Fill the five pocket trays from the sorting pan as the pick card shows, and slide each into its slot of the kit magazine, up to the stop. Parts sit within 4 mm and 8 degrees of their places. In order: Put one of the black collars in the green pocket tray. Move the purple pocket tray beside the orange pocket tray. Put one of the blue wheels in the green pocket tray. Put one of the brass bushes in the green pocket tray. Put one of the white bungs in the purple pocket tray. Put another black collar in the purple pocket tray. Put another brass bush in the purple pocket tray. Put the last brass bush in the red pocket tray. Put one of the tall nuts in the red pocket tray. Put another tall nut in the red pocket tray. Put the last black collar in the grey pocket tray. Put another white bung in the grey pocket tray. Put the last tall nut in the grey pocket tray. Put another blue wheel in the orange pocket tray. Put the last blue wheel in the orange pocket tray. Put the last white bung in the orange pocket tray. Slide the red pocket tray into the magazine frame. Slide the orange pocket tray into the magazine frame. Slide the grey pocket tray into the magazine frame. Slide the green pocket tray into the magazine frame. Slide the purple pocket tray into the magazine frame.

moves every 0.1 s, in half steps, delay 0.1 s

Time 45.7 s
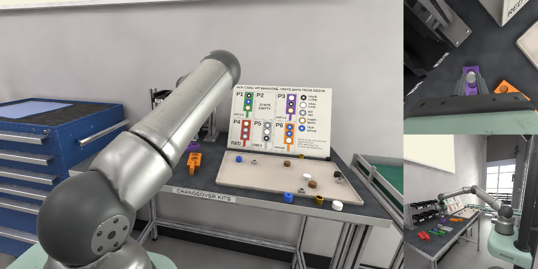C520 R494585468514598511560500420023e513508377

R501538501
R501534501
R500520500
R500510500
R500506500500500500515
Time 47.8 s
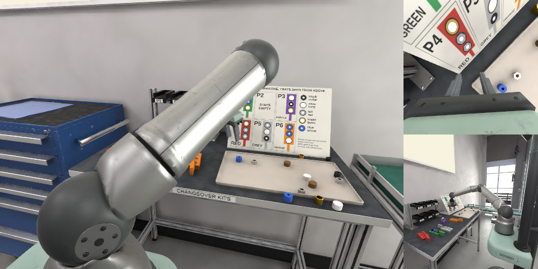C520 R540581458526595519557500418043e529503359

R607500476505502491500e529506469
R608500475507502490500e527508471
R607500476507502490500e526512472
R607500476505504491500e526516475
R607500476505504491500e525518476
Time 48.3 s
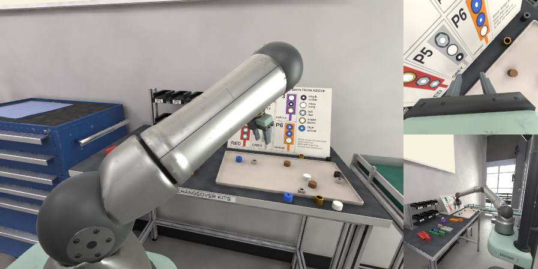C520 R569581451535591523555500417043e537506351

R607500476507502490500e522518479
R608500475507502490500e523524484
R607500476507502490500e522528485
R607502476507502490500e521530489
R607504476505502491500e520536494
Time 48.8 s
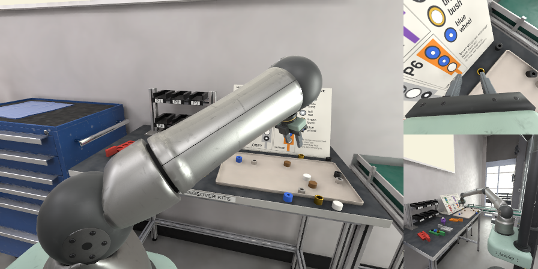C520 R602581444544586527553500415043e544514345

R607508476505504491500e520546496
R601512477507504490500
R581510483505502491500
R558508488503500494500
R528506496501500496500
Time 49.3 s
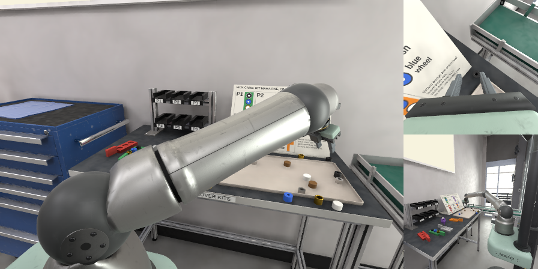C520 R627583438550581530551500414043e548524345

hold
hold
hold
hold
R500524500
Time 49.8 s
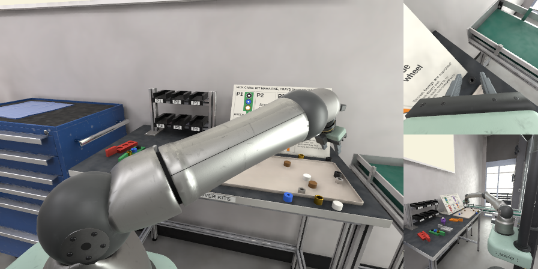C520 R630584438552580530551500414043e549526346

R500546500
R500542500
R500524500
R500512500
hold
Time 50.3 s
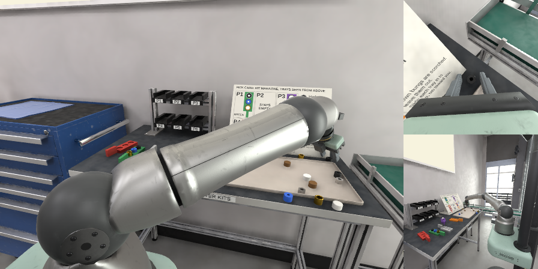C520 R630592438552580530551500414043e549529347

hold
R500500500500500500460
R500500500500500500460
R500500500500500500472
hold
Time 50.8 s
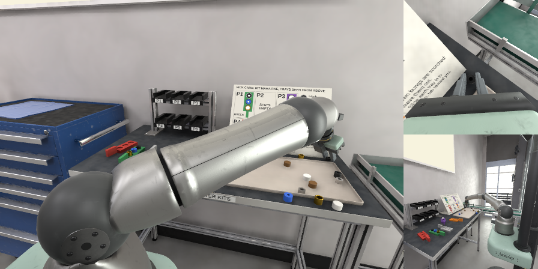C520 R630592438552580530551500414021e549529347

R500496500
R497476500
R492456500500496500500
R477448504500490500500e501468479
R468454505500486500500e502466472
R476472505
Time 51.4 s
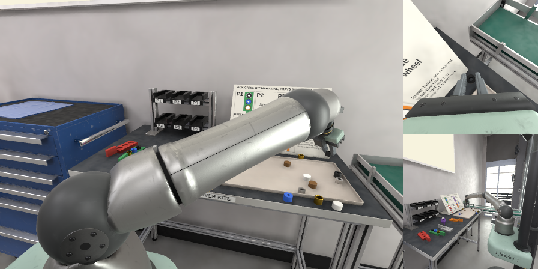C520 R627583438550580533555500417021e549522343

R493490502
hold
hold
hold
R500500500500498500500
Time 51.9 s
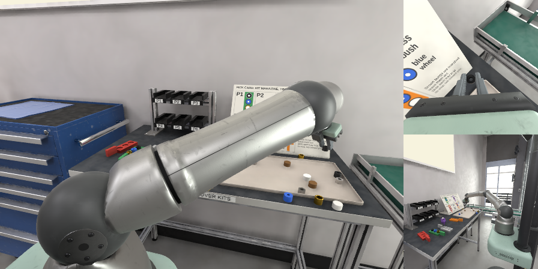C520 R625581439550580534557500418021e549521342

R486500503
R463500507
R438500511
R414500516e484454491
R402500518
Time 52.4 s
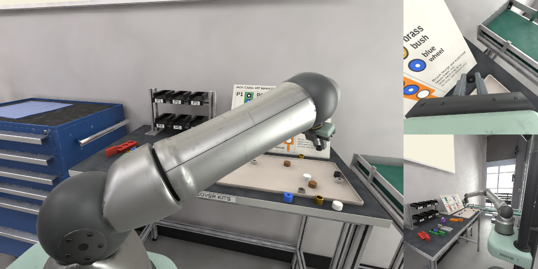C520 R617581440549580535558500418021e548516341

R399500518
R397500519
R396500521499498501500e472462509
R397500519e473468511
R397500519e471470517
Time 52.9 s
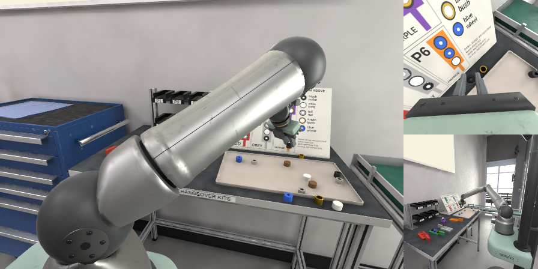C520 R589581445549580535558500419021e540503342

R397500519e468472520
R397500519e467474521
R399500518500498500500e468476522
R397500519e468480525
R397500519e467486529
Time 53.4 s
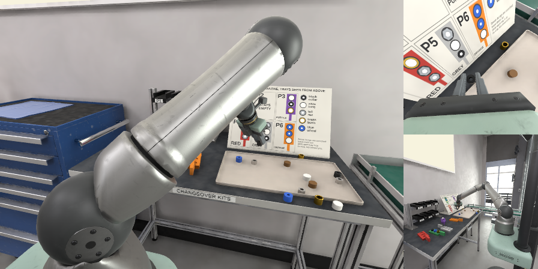C520 R561581450549580536559500419021e531495348

R397500519e466488531
R397500519e464490532
R397500519e464494532
R397502519499498501500e464496535
R397500519e463498537
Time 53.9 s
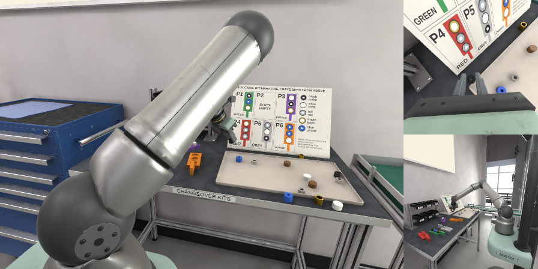C520 R532581456549580536559500420021e522492356

R397502519e462500538
R397504519e460506540
R399506518e459508541
R399510518500498500500e456512541
R413510517e460512537
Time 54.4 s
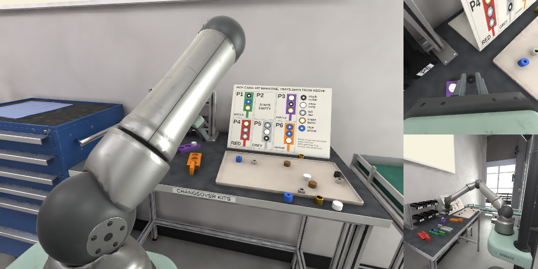C520 R501582461548580536560500420021e508494370

R434508512e470512529
R461504507
R485502502
hold
hold
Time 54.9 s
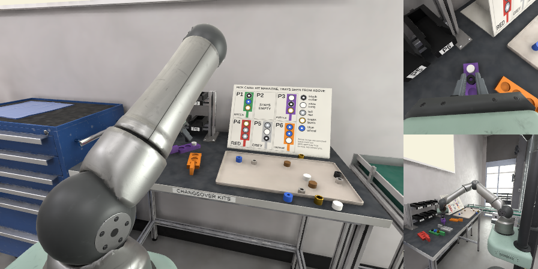C520 R488583463548580536561499421021e504495374

hold
R500520500
R501538501
R501534501
R500518500
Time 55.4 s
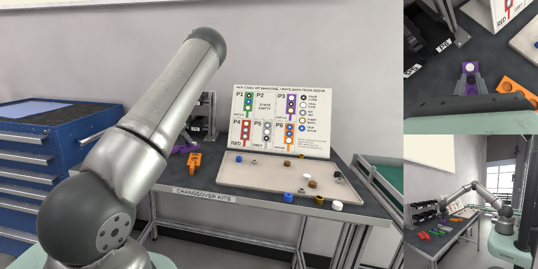C520 R489588463548580536561499421021e504497376

R499510499
R500506500500500500515
R500502500500500500512
R500500500
hold
